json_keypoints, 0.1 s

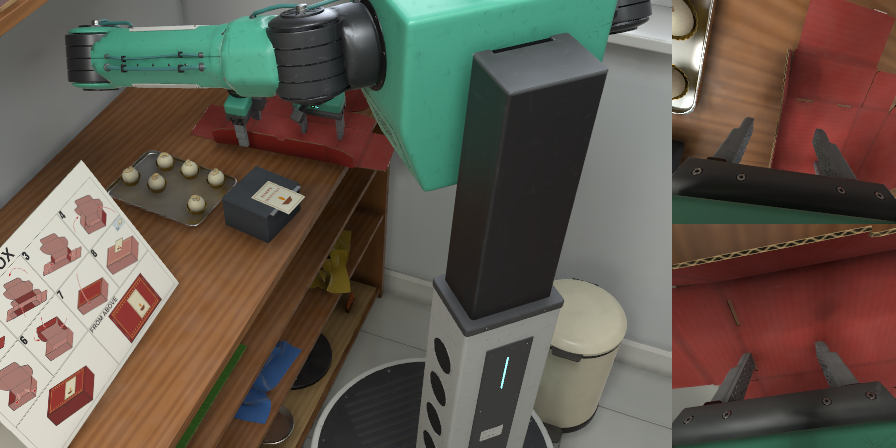R 561 61 835, 17 -13 -98, 60 80 0, 75. L 566 228 885, 14 -10 -99, 79 -59 17, 72. Base. Camera -883 567 1999, 68 -25 -69, -35 -94 -1
{"right": {"points": [540.0, 76.8, 952.6, 532.5, 23.0, 835.5, 589.4, 99.3, 835.5]}, "left": {"points": [549.5, 240.1, 1002.8, 602.9, 201.1, 892.5, 529.8, 255.5, 876.7]}, "base": [0.0, 0.0, 0.000]}

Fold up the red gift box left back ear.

{"right": {"points": [538.9, 75.1, 940.2, 531.4, 22.2, 822.7, 588.0, 98.4, 823.2]}, "left": {"points": [567.1, 236.1, 1025.8, 624.8, 203.4, 915.6, 545.2, 247.6, 899.6]}, "base": [0.1, 0.2, 0.000]}
